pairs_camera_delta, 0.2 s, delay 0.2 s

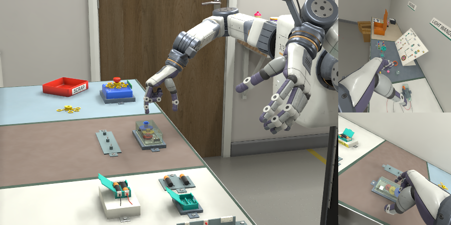R -26 -12 1779, 7 99 8, -96 9 -25, 51, tips 15 2 124, 16 92 125, 6 44 74, -10 40 66, -21 39 59. L 153 -18 1018, -78 62 12, -27 -50 82, 96, tips 15 12 123, 21 -106 124, 4 -106 125, -13 -107 122, -28 -104 102. Base. Camera 652, 1 -95 -31

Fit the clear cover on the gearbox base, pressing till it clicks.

done
